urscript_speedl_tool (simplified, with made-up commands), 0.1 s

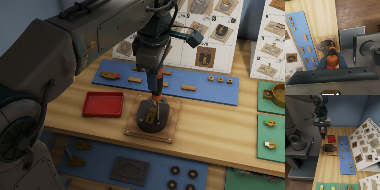R 1 515 499, -1 100 -1, -31 -1 -95, 31. Camera 1584, -4 75 66, 100 6 0

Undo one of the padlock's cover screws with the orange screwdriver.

speedl(in_tool([0.003, -0.013, 0.000, -0.05, 0.00, 2.19]), a=5)
rq_move(255)
